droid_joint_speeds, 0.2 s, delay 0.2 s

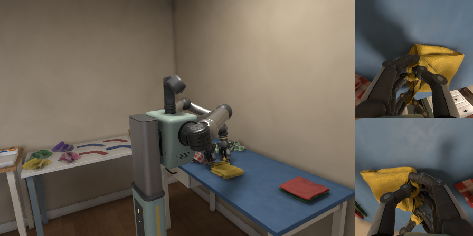R joints 103 -23 -114 76 -80 19 101, 432 115 894, 3 -26 -97, 10 96 -26, 1, tips 0 -3 141, 23 -2 141, 0 15 148, -23 5 144. L joints 105 28 -121 93 -53 22 -117, 552 105 893, -8 -26 -96, -6 -96 26, 0, tips 0 3 142, 23 3 142, 0 -16 148, -23 -4 145. Torso joints 722. Base. Camera -550 -1095 1559, 50 84 -21, 86 -52 -5

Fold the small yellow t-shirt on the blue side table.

[0.00, 0.00, 0.00, -0.01, 0.00, 0.01, -0.01, 1.00, 0.000, 0.000, 0.000, 0.000, 0.000, 0.000, 0.000, 0.000, 0.000, 0.000, 0.000, 0.000, 0.00, 0.00, 0.00, -0.01, 0.00, 0.01, 0.00, 1.00, 0.000, 0.000, 0.000, 0.000, 0.000, 0.000, 0.000, 0.000, 0.000, 0.000, 0.000, 0.000, -0.002, 0.000, 0.000, 0.00]
